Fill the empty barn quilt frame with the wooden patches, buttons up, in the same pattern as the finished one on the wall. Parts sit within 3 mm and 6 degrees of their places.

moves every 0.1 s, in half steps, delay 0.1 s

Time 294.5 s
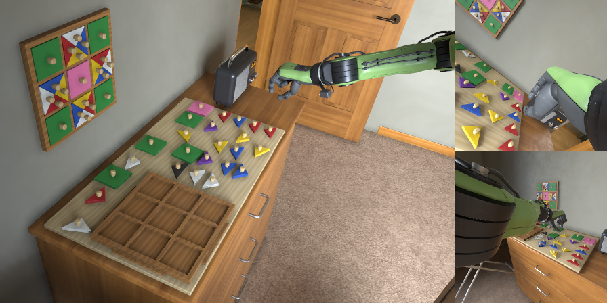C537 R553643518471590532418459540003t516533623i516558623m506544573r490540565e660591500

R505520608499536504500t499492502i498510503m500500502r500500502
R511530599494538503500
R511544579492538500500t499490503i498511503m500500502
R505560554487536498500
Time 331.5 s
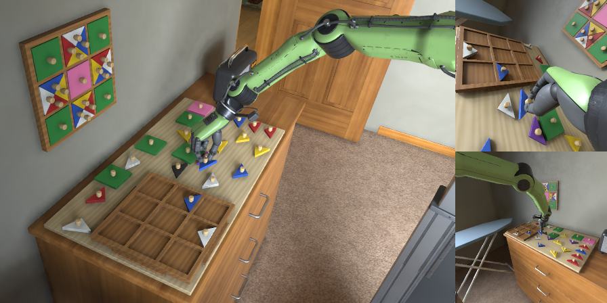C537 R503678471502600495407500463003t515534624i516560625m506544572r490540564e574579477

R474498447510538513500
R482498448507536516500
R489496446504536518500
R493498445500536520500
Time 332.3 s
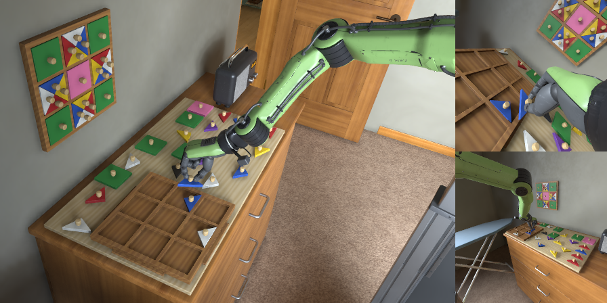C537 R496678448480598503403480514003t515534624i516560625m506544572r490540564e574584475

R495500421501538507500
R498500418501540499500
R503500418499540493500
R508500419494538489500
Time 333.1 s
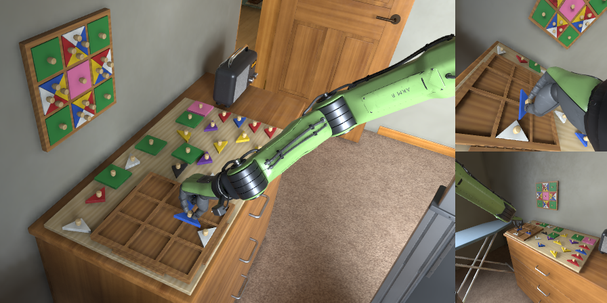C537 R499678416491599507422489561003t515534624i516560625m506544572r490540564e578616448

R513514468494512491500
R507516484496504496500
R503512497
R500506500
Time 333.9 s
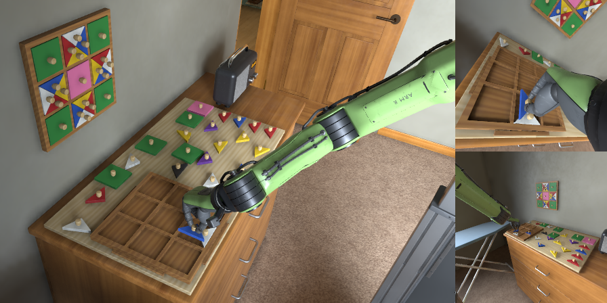C537 R501681410497600503426496568003t515534624i516560625m506544572r490540564e578620439

R499506499500502497500
R496514496499504496500
R497520494499504496500
R500522497497502497500
R500520500
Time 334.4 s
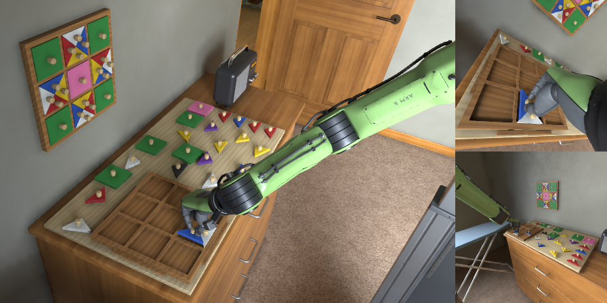C537 R501684409500600502428498569003t515534624i516560625m506544572r490540564e577621435

R501516501499500499500
R501508499
hold
hold
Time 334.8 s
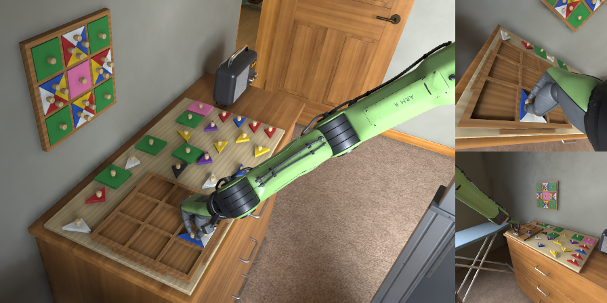C537 R501687409501600501428500569003t515534624i516560625m506544572r490540564e577621434

hold
R500500500
hold
hold
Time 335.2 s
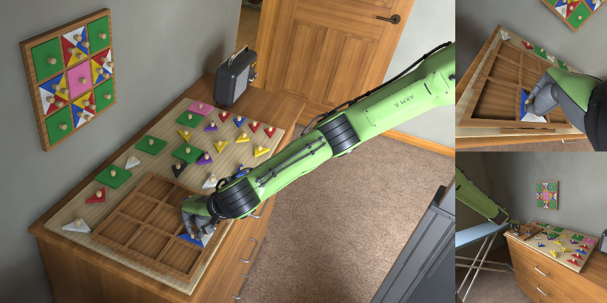C537 R501687409501600501428500569003t515534624i516560625m506544572r490540564e577621434

hold
Rt501501500i500499500
R500498500t500499500i500499500
Rt500498500i500502500
R500496500t500497500i500503500
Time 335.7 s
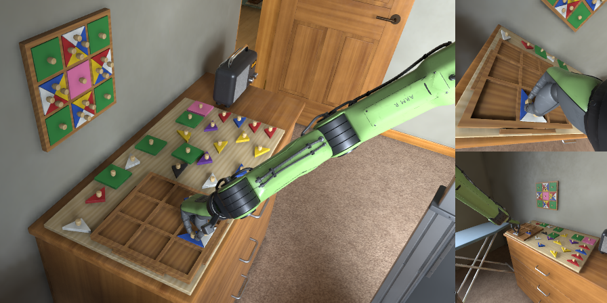C537 R501687409501600501428500569003t515533625i516560626m506544572r490540564e577621434

R501490499t500496500i499505500
R499482499501500501500t500495500i499505500m500500501r500500501
R486470500503498503500
R470462501504498504500m500500502r500500502
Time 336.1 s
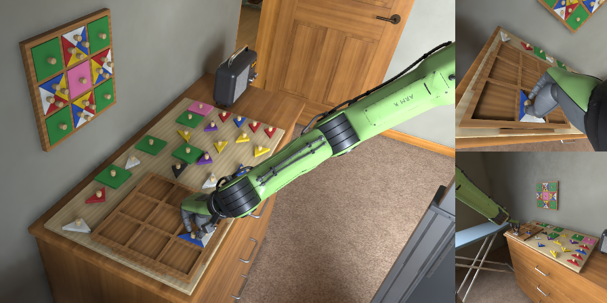C537 R501685409500600502428499569010t515529625i515564626m506544572r490540564e577621435

R448470504503494503500
R431488507501492501500i500501500
R433498509500492500500
R446500508500492500500
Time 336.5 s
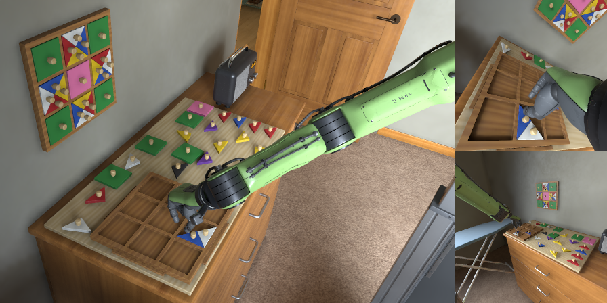C537 R491680410499600504425496566012t515527624i515566625m507544574r490540566e572617432

R465498507
R480498506500496500500
R491498503
hold
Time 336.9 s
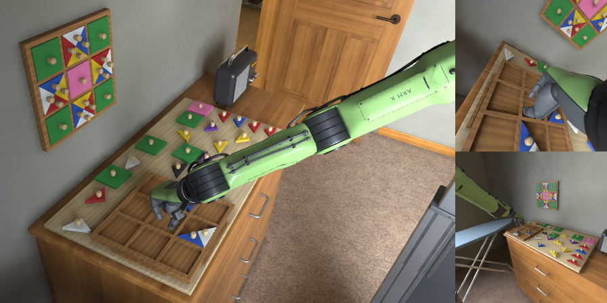C537 R483680411499600503423497563013t515527624i515566625m507544574r490540566e568614427

hold
hold
B500500497
B500500490
B500500478
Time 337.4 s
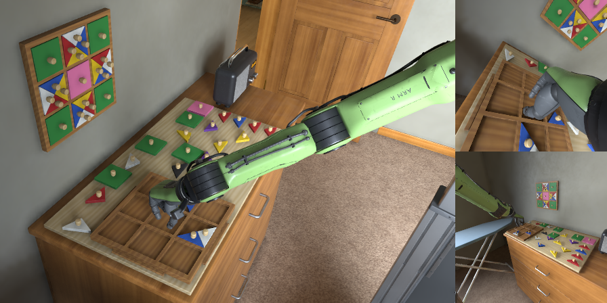C537 R482680411499600503422497563013t515527624i515566625m507544574r490540566e567614427

R500500503 B500500465
B500500453
R500500506 B500500443
B500500435
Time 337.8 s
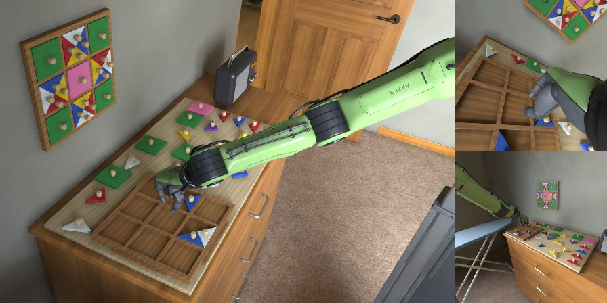C537 R484680428499600504428497570013t515527624i515566625m507544574r490540566e570614436

R501500501500502500500 B500500428
B500500423
B500500419
R501500501 B500500417
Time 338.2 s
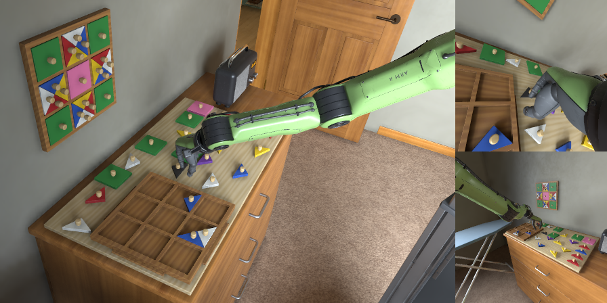C537 R493680465500600504444497583013t515527624i515566625m507544574r490540566e579614456

B500500417
B500500418
B500500422
B500500428
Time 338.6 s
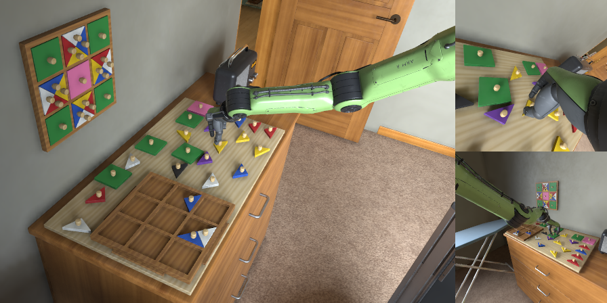C537 R513680505501600504465497594013t515527624i515566625m507544574r490540566e594614476

B501500436
R499498499 B501500444
R497498497 B500500454
B500500464
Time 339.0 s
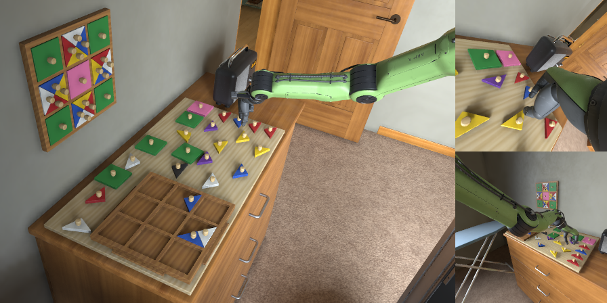C537 R535680533501600503484497599013t515527624i515566625m507544574r490540566e609614489

B500500476
R500498497 B500500489
R499500496500498500500
hold
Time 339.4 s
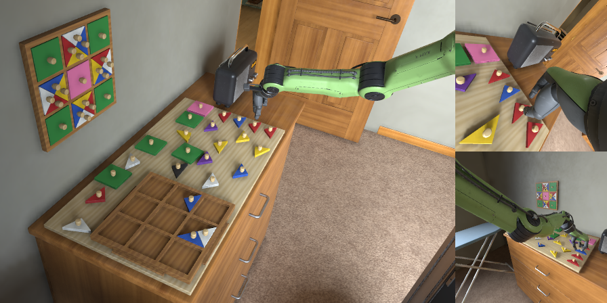C537 R545680543502600503491497600013t515527624i515566625m507544574r490540566e616614494

hold
hold
hold
R501510501
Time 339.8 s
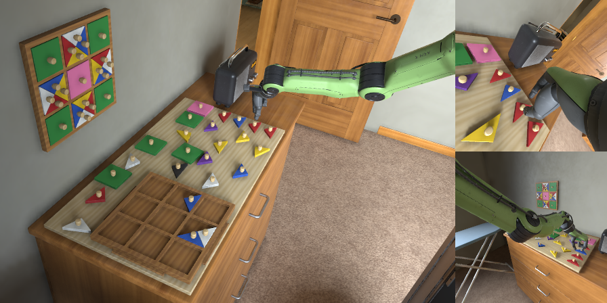C537 R545680543502600503490497599013t515527624i515566625m507544574r490540566e616614493

R503520500499498501500
R503534500497496503500
R504540499496494501500
R503536500
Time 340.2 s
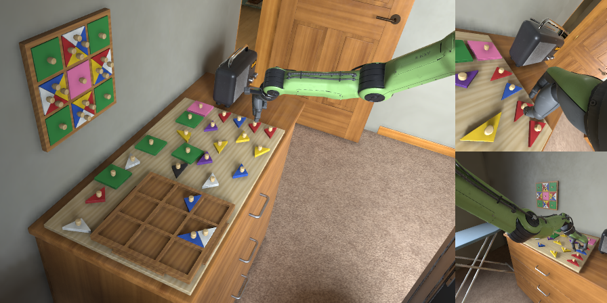C537 R545684543501600502489498599013t515527624i515566625m507544574r490540566e615615493

R501522499499496501500
R500510500
R501504499500500500500
hold
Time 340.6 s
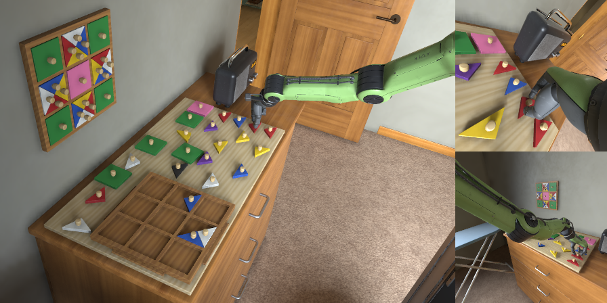C537 R545689543500600500486500599013t515527624i515566625m507544574r490540566e614616491

R500500500
hold
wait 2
R500500503t500506500i500495500
hold
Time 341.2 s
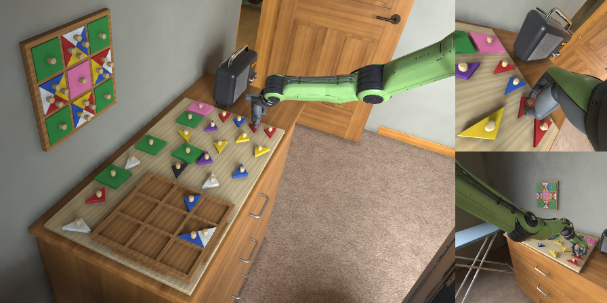C537 R545689543500600500486500599013t515527624i515566625m507544574r490540566e614615491

Ri500495500
Rt501505500i501494500
Rt501505500i501495500
Rt500505500i501494500
